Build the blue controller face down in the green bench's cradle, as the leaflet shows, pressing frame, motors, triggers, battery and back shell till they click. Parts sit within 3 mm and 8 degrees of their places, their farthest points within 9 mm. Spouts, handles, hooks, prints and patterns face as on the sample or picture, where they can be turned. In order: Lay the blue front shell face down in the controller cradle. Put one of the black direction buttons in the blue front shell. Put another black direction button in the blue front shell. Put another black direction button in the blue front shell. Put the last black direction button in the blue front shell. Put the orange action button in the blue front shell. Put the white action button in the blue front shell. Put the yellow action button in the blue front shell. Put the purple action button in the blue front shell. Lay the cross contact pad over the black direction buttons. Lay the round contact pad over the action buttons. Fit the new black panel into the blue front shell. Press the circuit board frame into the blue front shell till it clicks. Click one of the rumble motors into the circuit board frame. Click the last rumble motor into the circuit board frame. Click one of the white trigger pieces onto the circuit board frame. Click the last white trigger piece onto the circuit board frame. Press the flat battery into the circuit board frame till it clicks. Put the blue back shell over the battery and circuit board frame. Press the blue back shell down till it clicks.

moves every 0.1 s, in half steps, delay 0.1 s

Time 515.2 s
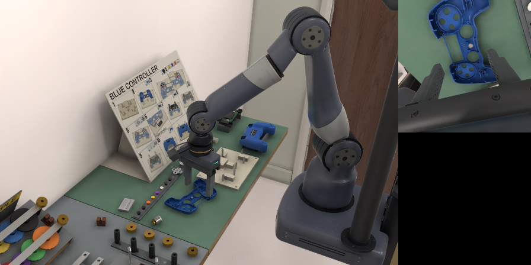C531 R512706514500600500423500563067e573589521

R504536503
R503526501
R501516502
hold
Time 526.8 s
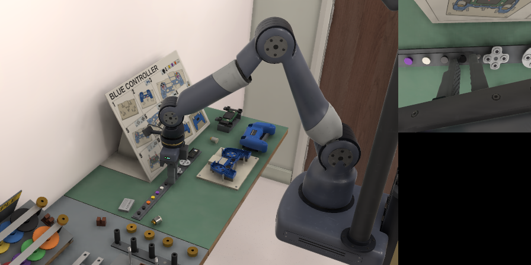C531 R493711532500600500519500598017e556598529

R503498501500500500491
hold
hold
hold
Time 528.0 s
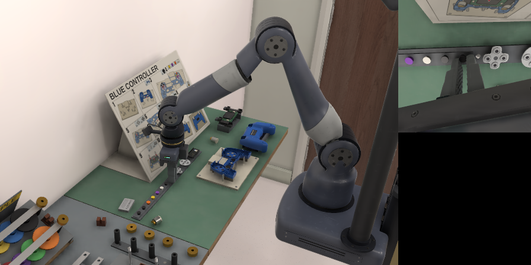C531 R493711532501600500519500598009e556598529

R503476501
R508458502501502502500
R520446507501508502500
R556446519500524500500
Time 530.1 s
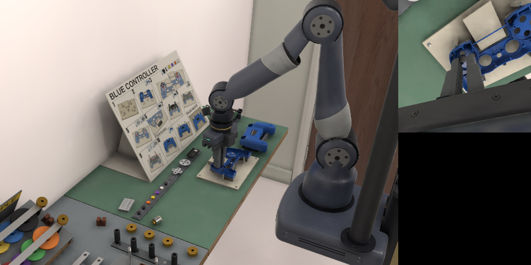C531 R528705543500600500566500575009e584585531

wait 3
R502498499500500500503
hold
R501500502
hold
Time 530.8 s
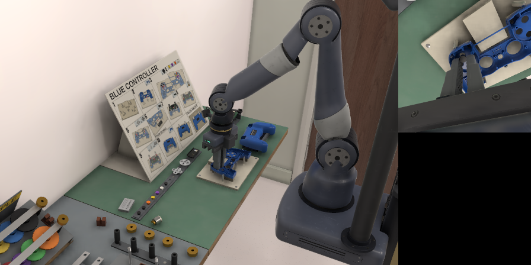C531 R527705543500600500566500575009e583585531

hold
hold
hold
hold
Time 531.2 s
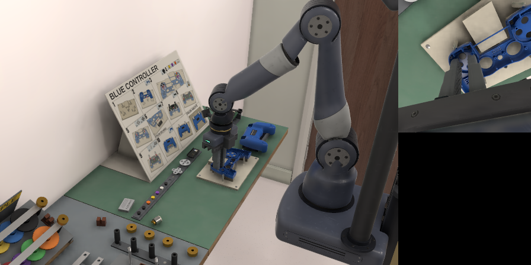C531 R527706544500600500566500575012e583585531

hold
R503488501
R499476498
R479468491498490501500
R455466481500476500505
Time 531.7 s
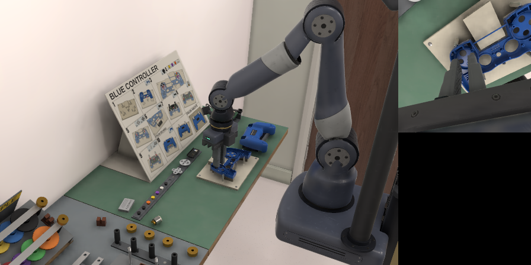C531 R527702543500600500566500576012e585585531

R423478465500460500500
R398494452500446500500
R388502448500442500500
R392504450498444501506
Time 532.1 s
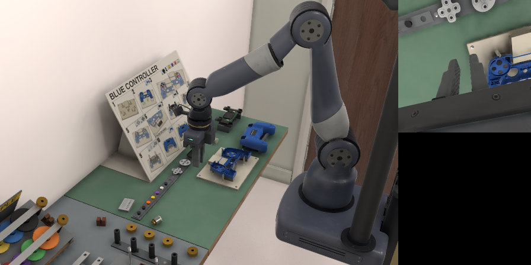C531 R508698535500600501537499593017e577587529

R410512458498452501500
R433522471498464501500
R461526483498478501500
R484524493498490501500
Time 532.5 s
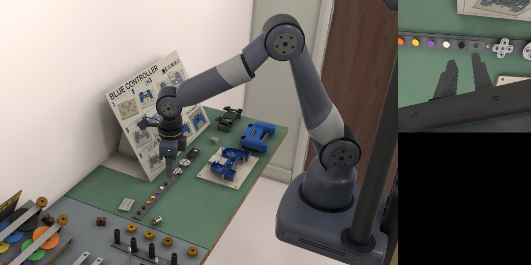C531 R490702527501600500506500600023e561595526

R499514498
R503502501501500502500
R501498502
hold
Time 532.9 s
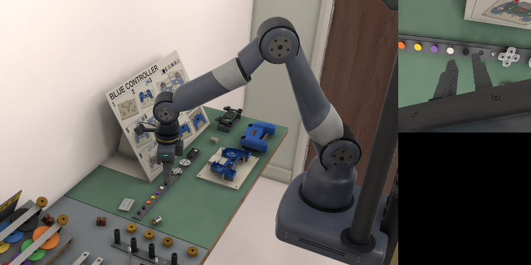C531 R489705526500600500503500600023e558597526

R501502502500500500493
R503514505
R504524507
R504526507
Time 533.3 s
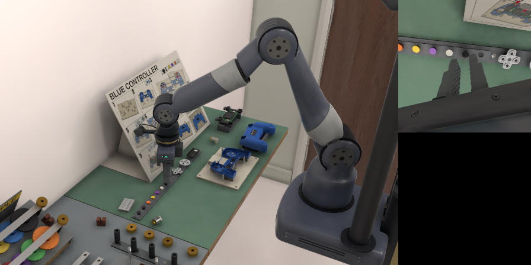C531 R489707527500600500503500600016e557597526

R502520503
R503512501
hold
hold
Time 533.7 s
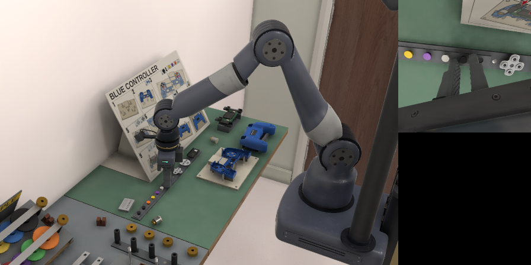C531 R489711527500600500503500600016e555599526

R501500502498500501491
hold
R503498501
hold
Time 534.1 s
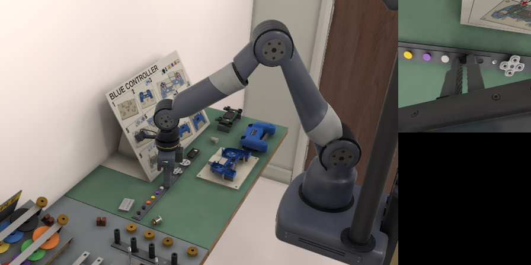C531 R489711527500600499503501600010e554599526

hold
R501500502500500500497
hold
R503498501
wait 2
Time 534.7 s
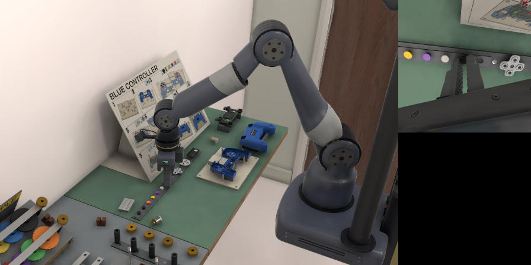C531 R489711527500600500503500600009e555599526

hold
R500488500
R503474501
R512452505500494500500
R527438512500484500500
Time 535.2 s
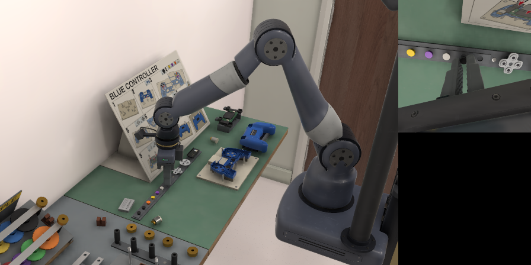C531 R489708527500600500503500600009e556598526

R565448526500460500500
R600466540500438500500
R616482548500428500500
R616494548500426500500
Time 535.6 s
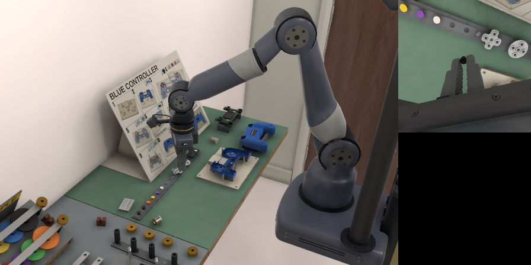C531 R502698532500600500475500597009e570590528

R599500539500436500500
R581502530499450498500
R553508521499466498500
R530512513500480500500
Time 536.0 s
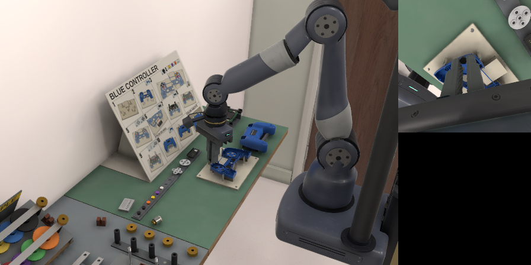C531 R524698541500600500433500574009e587584529

R515508506502492499500
hold
hold
hold
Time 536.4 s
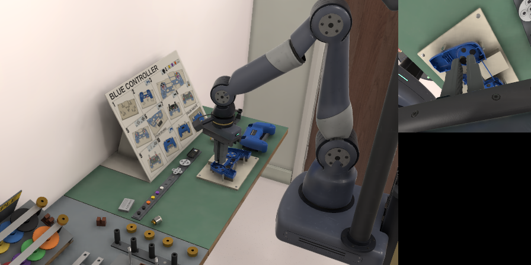C531 R528699542500600500427500568009e589584529

R501516502
R501532502
R501532502
R500522500
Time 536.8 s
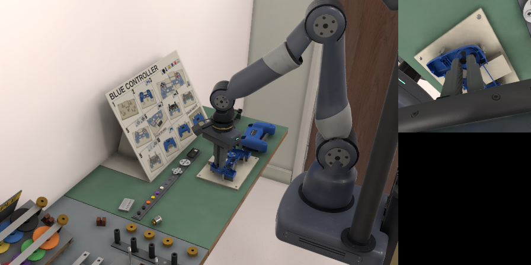C531 R528704542500600500427500568009e586585530

R502512499
hold
hold
hold
R501500502500500500503
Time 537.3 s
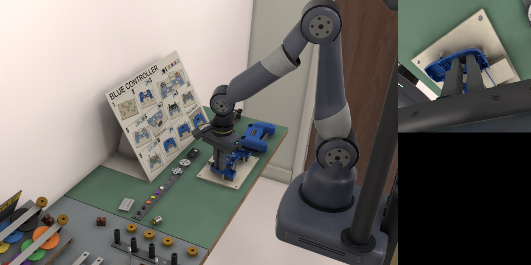C531 R528706542500600500427500568009e583585531

hold
hold
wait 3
R500488500
R497476499
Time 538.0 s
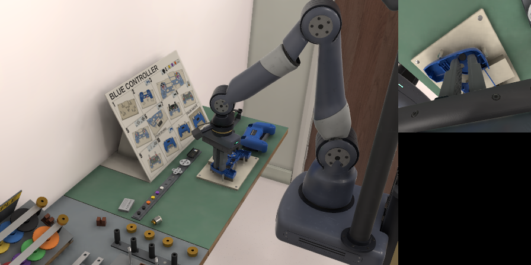C531 R528706542500600500427500568012e583585531

R486468487
R467466473500502500500
R438476450500504500500
R414490429500504500505
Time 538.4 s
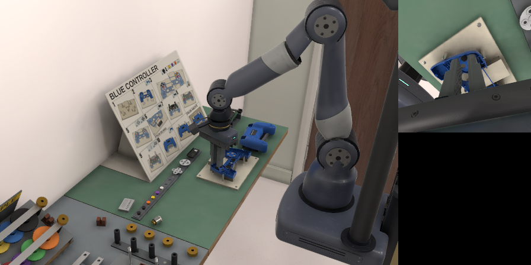C531 R524700539500600500427500568012e585585529

R405498420500504500500
R403500421498504501500
R403500421498504501500
R405502420498506501500
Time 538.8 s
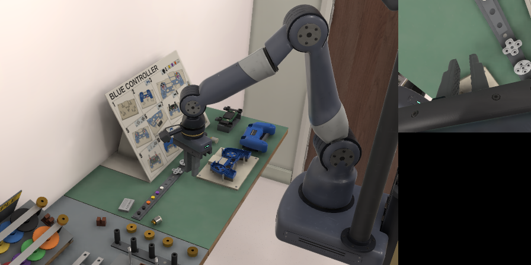C531 R504699523500600500429500571017e571589524

R405502420
R412502428499504503506
R428510441499504503500
R447520454
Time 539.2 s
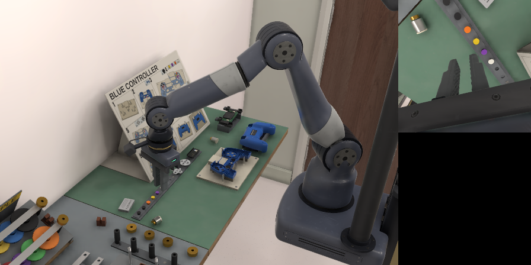C531 R484699506500600500432500573022e556599517

R469524474500502500500
R488522491
R500512500
R501504502
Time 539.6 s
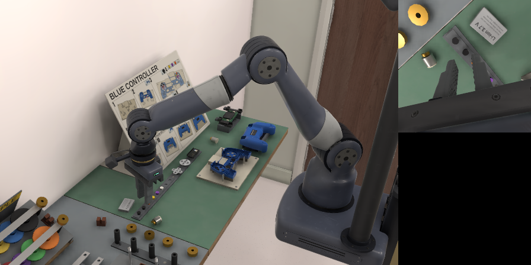C531 R475704499501600500433500574023e548605513

hold
hold
R502512503498500501493
R501526506
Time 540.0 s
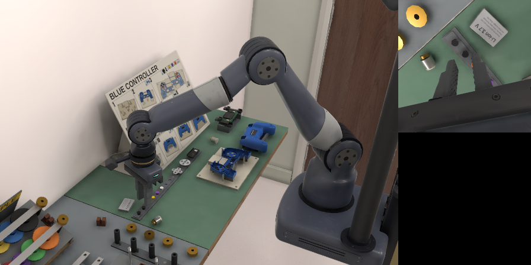C531 R475705499500600500433500574023e548606513

R502528503
R501520502
R503510501
hold
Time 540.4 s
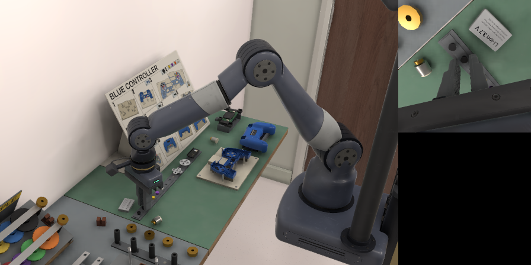C531 R475710499500600500433500574016e546607513

hold
R501498502500500500492
hold
hold
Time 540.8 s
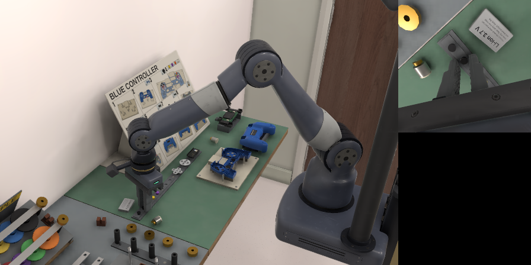C531 R475711499500600500433500574013e546608513

R503498501500500500497
hold
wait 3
R501488502
R503474501
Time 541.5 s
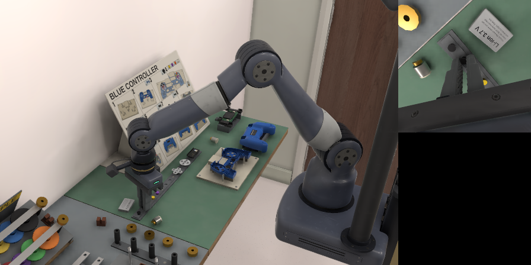C531 R475710499500600500433501574009e545608513

R509452509501508502500
R524436519500518500500
R555446545500544500500
R585466570500568500500
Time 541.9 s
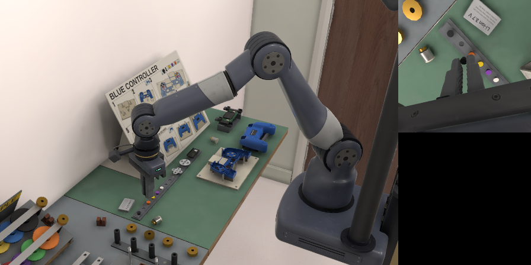C531 R479700502500600500441500581009e551603515

R601482583500582500500
R605494586500584500500
R605500586502584499500
R606500587502586499500
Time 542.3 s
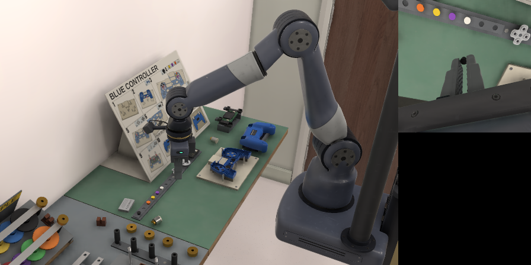C531 R500697520499600499499501600009e567591523

R602500585502584499500
R598500581499580498500
R583502571499568498500
R566502557502556499500
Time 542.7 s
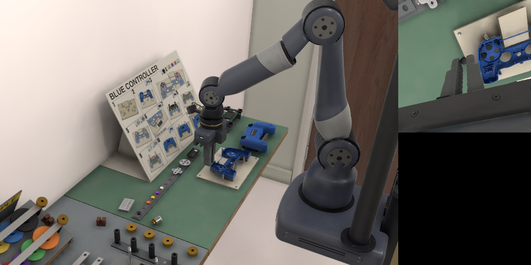C531 R522697538499600499556501583009e584585528

R544506537502538499500
R525510520502520499500
R512508509502508499500
hold
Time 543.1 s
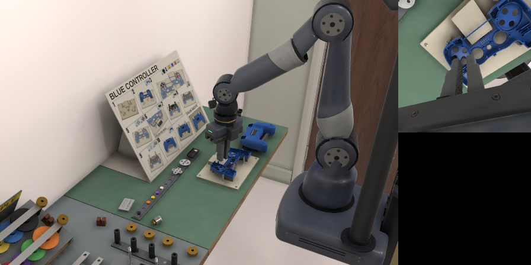C531 R530699545500600500575500566009e590584530

hold
hold
R492506493500488500500
R486514487500478500500
R489520488500482500500
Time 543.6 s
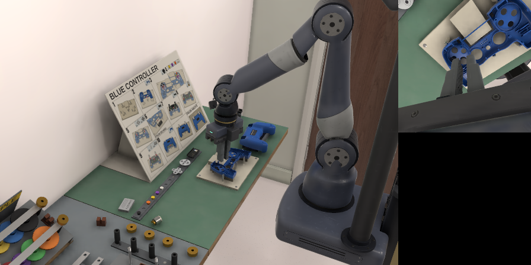C531 R530700545500600500573500568009e589584530

R494520494500490500500
R499518498
R501514502
R502508503
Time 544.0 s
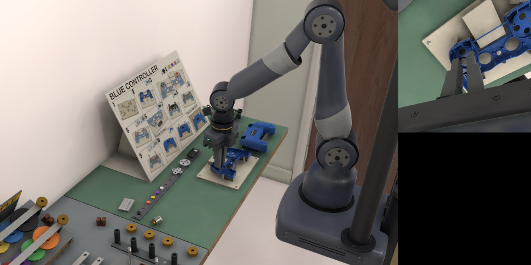C531 R528704543500600500566500575009e585585530

R503504505
R503502505
R503498505
R505486504
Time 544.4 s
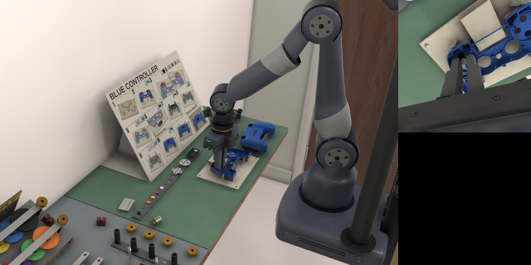C531 R528705544500600500566500575009e584585531

R505474504500504500500
R507470505500514500500
R513474507500522500500
R510486506500518500500
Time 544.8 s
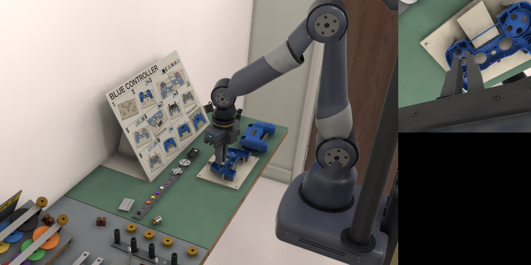C531 R529701545500600500570500572009e588584530

hold
hold
R500498500
R500500500
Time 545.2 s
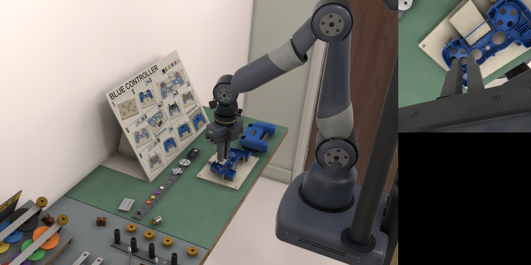C531 R530699545500600500575500566009e590584530

R498514501
R498528501
R500530500
R503522501
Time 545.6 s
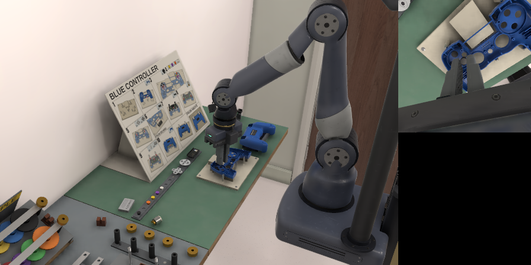C531 R530703545500600500575500566009e587584531

R503512501
hold
hold
R500498500498500501503
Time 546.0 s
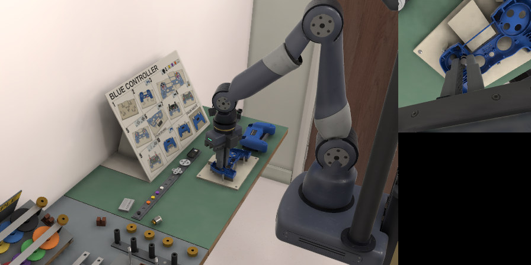C531 R530706545500600500575500566009e585585531

hold
R501500502
R501500502
hold
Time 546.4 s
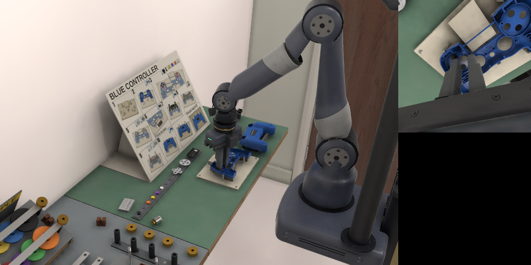C531 R530706545500600499575500566012e585585531

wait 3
R499494498503500498500
R497488495506500494500
R495494491505500493500
R495502491506500494500
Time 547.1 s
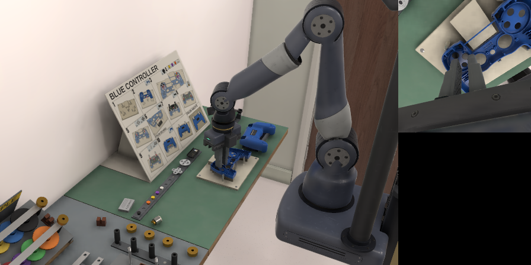C531 R529704544502600502575497566012e585585531

R498504497504500495500
R503502501
R505502504
R505502504
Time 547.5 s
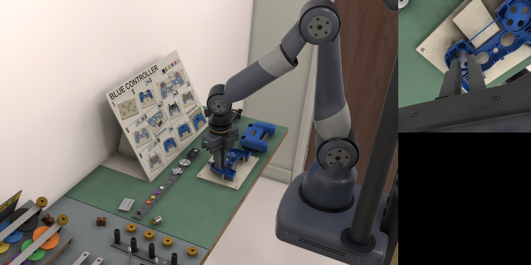C531 R529705544505600505575493566012e582585530

R503502505
hold
R502500503
R503500505
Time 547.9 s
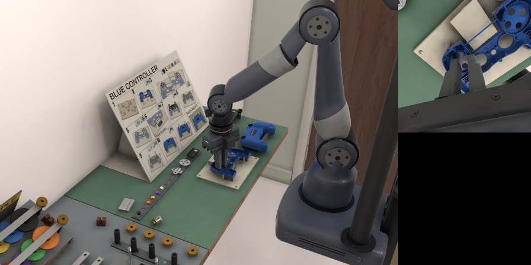C531 R529706544505600504575493566012e582586531

hold
hold
hold
R502490499
R499478498
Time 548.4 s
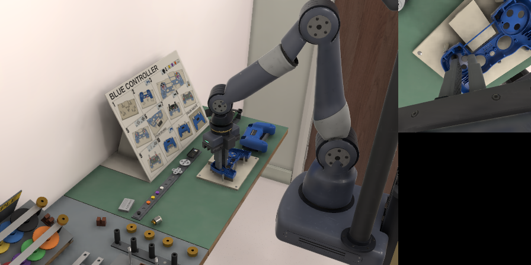C531 R530706545505600504575493566012e582586531

R487468489
R471466473498498501500
R444476449
R423490431499498503500
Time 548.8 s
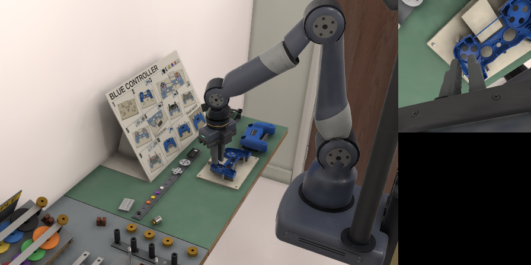C531 R525699540505600504575494566012e585585529

R412498421499498503500
R410500417497498502511
R410502417497498502500
R408502416497498504506
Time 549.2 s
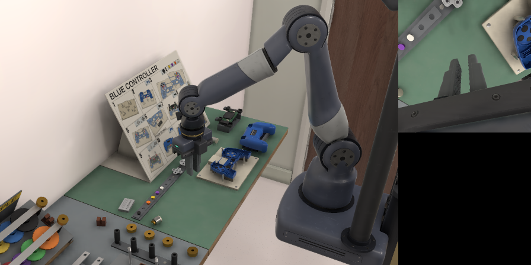C531 R505698523504600503574495567019e573589525

R410502417497498504500
R411500419496498505500
R413502422
R419504428497498504500
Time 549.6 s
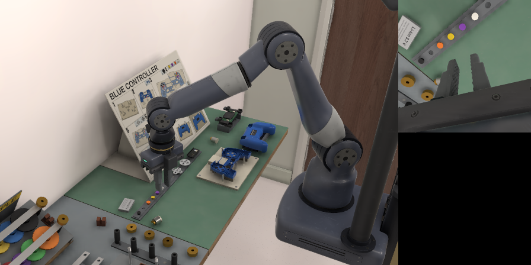C531 R485698504501600501573498569020e558597517

R435512440
R452520456497498502503
R473524476
R491520491
